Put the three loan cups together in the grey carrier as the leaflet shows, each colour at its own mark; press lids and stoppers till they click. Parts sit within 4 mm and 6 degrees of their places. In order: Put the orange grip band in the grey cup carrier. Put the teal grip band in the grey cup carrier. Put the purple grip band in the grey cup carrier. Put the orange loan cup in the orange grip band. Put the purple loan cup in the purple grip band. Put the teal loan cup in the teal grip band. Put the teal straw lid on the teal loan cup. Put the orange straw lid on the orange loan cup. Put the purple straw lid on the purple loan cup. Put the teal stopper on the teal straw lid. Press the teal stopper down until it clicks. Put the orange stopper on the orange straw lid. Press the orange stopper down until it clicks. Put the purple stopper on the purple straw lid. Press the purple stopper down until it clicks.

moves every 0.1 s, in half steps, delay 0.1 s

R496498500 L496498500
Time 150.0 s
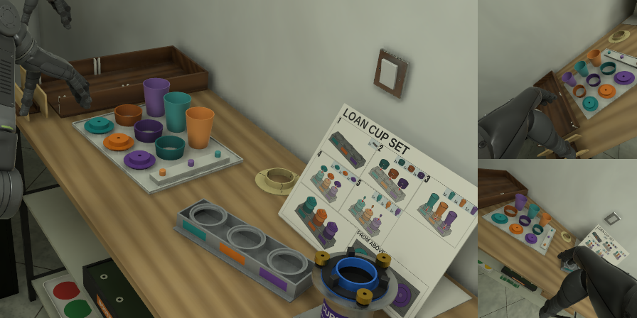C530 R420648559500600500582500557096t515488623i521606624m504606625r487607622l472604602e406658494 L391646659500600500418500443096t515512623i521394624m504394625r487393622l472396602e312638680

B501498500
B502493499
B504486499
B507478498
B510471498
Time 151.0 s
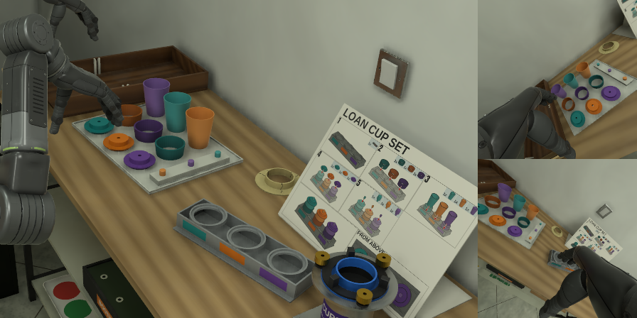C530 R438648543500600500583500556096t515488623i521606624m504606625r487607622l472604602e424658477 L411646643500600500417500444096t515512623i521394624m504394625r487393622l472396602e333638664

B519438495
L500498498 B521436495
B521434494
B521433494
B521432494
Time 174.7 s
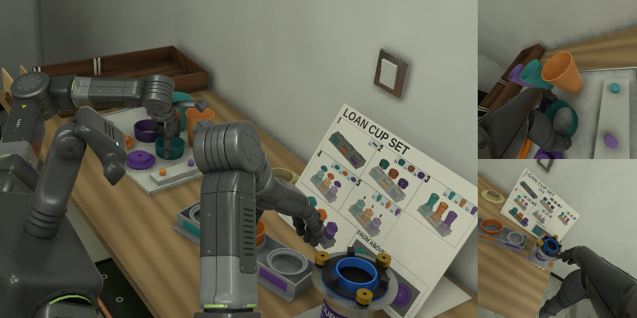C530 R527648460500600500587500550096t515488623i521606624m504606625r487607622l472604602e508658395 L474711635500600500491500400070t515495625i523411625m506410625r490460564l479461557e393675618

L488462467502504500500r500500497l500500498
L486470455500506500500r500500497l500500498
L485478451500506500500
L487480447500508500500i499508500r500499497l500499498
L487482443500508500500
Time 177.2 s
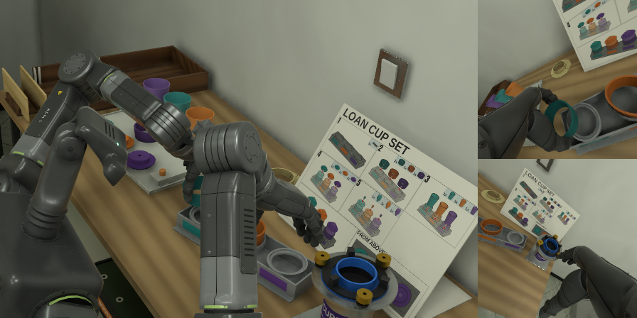C530 R527648459500600500587500550096t515488623i521606624m504606625r487607622l472604602e508658395 L498696562499600500444500417069t515495625i524411625m506411625r490458556l478458551e429650599

L509504482
L502500492
L500498496
hold
hold
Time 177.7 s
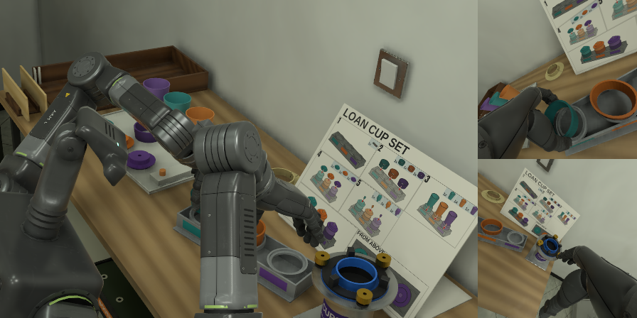C530 R527648459500600500587500550096t515488623i521606624m504606625r487607622l472604602e508658395 L501697558500600500442500418069t515495625i524411625m506411625r490458556l478458551e434650597

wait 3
L496498502
hold
L496498502
L496498502
hold
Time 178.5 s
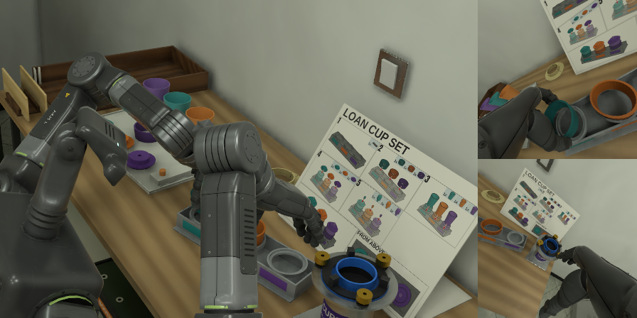C530 R527648459500600500587500550096t515488623i521606624m504606625r487607622l472604602e508658395 L501697558500600499442500418069t515495625i524411625m506411625r490458556l478458551e433650597

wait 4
L500504496
L503512490
L502520492
L500522496
L498520500
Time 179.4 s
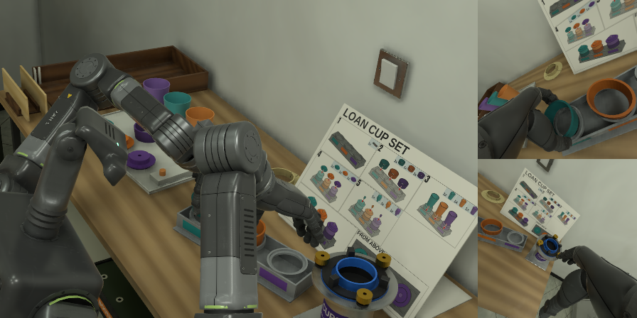C530 R527648459500600500587500550096t515488623i521606624m504606625r487607622l472604602e508658395 L502699557500600500442500418069t515495625i524411625m506411625r490458556l478458551e435651596

L496516500
L496508500
hold
hold
Lt501493500i499504500m500503500
L498498502t500501500i500501500m500501500
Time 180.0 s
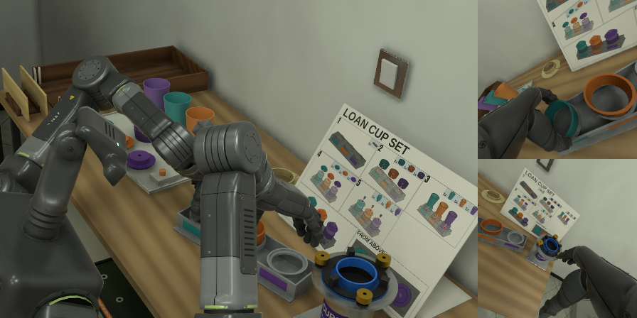C530 R527648459500600500587500550096t515488623i521606624m504606625r487607622l472604602e508658395 L502703556500600500442500418070t515496625i524411625m506411625r490458556l478458551e436652597

Li500499500m500499500
Lt500501500i500498500m500498500
Lt500501500i500497500m500497500
Lt500502500i500497500m500497500
Lt500508500i500491500m500492500r500500503l500502503
Lr500501503l500501503
Lm500495500r500502507l501502506
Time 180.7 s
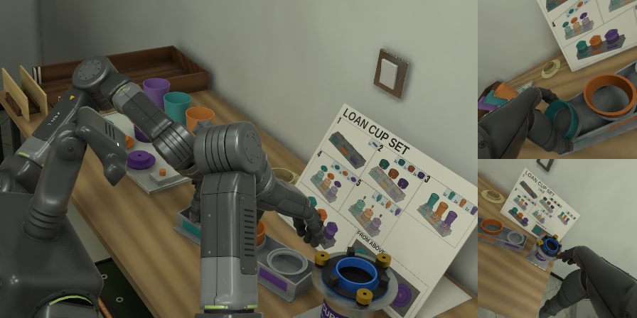C530 R527648459500600500587500550096t515488623i521606624m504606625r487607622l472604602e508658395 L502703557500600500442500418086t515503625i524402625m506403626r490458557l478459552e436652597

Lr500500504l501500504
Lr500500503l500500503
L498496500r500500502l500500502
Lr500500502
L498494500r500500502
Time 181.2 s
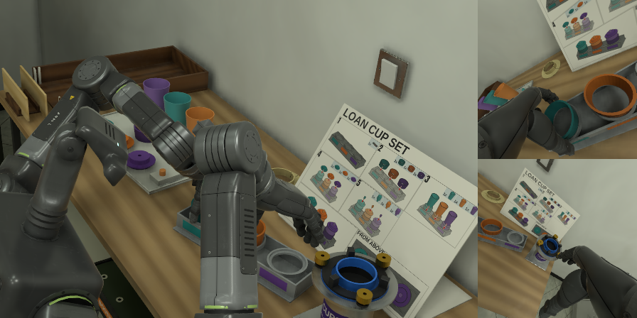C530 R527648459500600500587500550096t515488623i521606624m504606625r487607622l472604602e508658395 L502703557500600499442500418091t515506625i524400625m506400626r490459564l478460558e436652597

L496486500l501500501e496490494
L496468500
L492456504r500501501
L485454515l500501501
L474462531500496500500
